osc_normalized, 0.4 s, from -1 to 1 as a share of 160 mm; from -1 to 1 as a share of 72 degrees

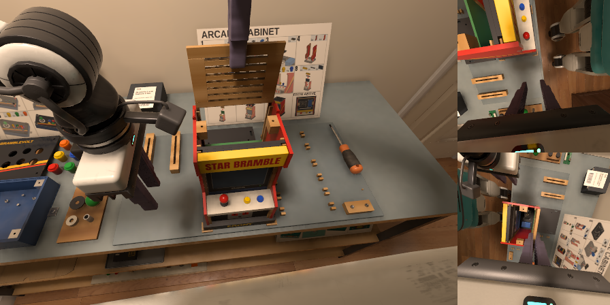R 447 -66 374, 0 0 -100, 100 -3 0, 5. L 324 110 195, 0 0 -100, -100 3 0, 35. Base. Head -8 54. Camera 143 -10 547, 58 -8 -81, -14 -99 0

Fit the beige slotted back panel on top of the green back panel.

[-0.003, -0.001, -0.063, -0.001, -0.005, -0.004, 1.00, 0.000, 0.000, 0.000, 0.000, 0.000, 0.000, 0.45, 0.000, 0.000, 0.000, 0.000, 0.000]
